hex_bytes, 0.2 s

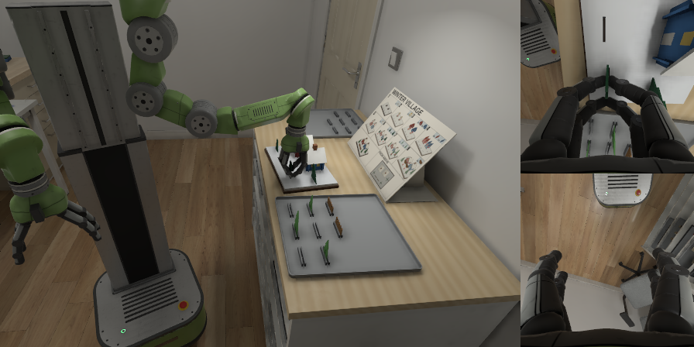R -433 517 467, 0 100 0, 89 0 46, 126, tips 18 -74 147, 18 74 147, -18 74 147, -18 -74 147. L 129 603 895, -1 100 -1, 98 1 20, 0, tips 19 6 146, 18 -6 146, -18 -6 146, -18 4 145. Base. Camera 1524, 1 57 82, 100 -3 0

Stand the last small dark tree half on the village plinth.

8008008008008008000008008008008008008008008008008008008008048168308038027E4FFF800800800800800800800800800800800800800800800
